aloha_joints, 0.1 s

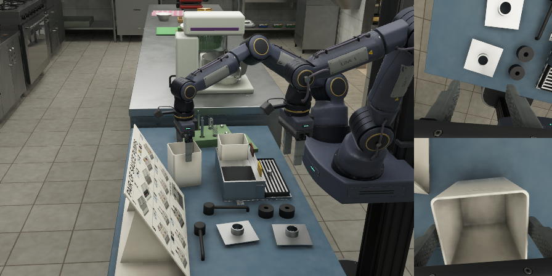R joints -16 67 9 50 -29 73 19, 617 -12 118, 0 0 -100, 21 -98 0, 110. L joints -1 -3 -14 108 -21 71 4, 340 352 270, 0 0 -100, 18 -98 0, 58. Torso joints 528. Base. Camera 668 1473 820, -8 -91 -40, -100 8 1
[-0.010, -0.044, -0.239, 1.885, -0.370, 1.238, 0.062, 0.53, -0.281, 1.169, 0.160, 0.869, -0.500, 1.278, 0.328, 1.00, 0.528, 0.000, 0.000, 0.000]

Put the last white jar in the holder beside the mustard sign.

[-0.010, -0.044, -0.239, 1.885, -0.370, 1.238, 0.062, 0.53, -0.281, 1.170, 0.160, 0.865, -0.500, 1.280, 0.327, 0.78, 0.528, 0.000, 0.000, 0.000]
